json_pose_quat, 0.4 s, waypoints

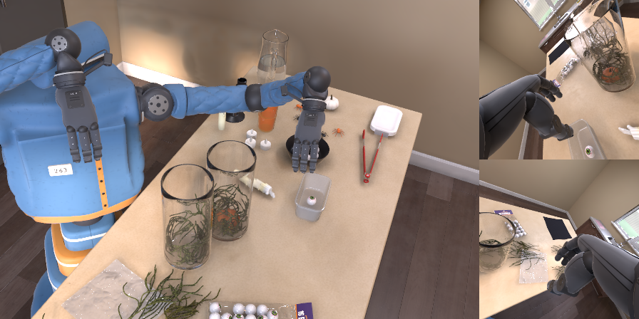R 432 28 373, 0 0 -100, 100 0 0, 44, tips 17 16 124, 26 76 125, 6 76 125, -15 76 121. L 433 574 207, 13 3 -99, -82 56 -9, 65, tips 17 -6 124, 27 -87 125, 6 -89 125, -16 -88 121. Camera 1324 -18 1087, -69 32 -65, 36 93 7
{"right": {"position": [0.432, 0.028, 0.373], "rotation": [0.001, -0.707, -0.707, 0.001], "gripper": 0.044, "thumb": [0.017, 0.016, 0.124], "index": [0.026, 0.076, 0.125], "middle": [0.006, 0.076, 0.125], "ring": [-0.015, 0.076, 0.121]}, "left": {"position": [0.433, 0.574, 0.207], "rotation": [0.063, -0.469, 0.881, -0.017], "gripper": 0.065, "thumb": [0.017, -0.006, 0.124], "index": [0.027, -0.087, 0.125], "middle": [0.006, -0.089, 0.125], "ring": [-0.016, -0.088, 0.121]}}

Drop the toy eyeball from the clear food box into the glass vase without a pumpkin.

{"right": {"gripper": 0.041, "thumb": [0.016, 0.018, 0.124], "index": [0.026, 0.075, 0.125], "middle": [0.006, 0.075, 0.125], "ring": [-0.016, 0.076, 0.121]}, "left": {"position": [0.428, 0.643, 0.130], "rotation": [0.119, -0.298, 0.947, -0.033], "thumb": [0.017, -0.006, 0.123], "index": [0.027, -0.088, 0.125]}}
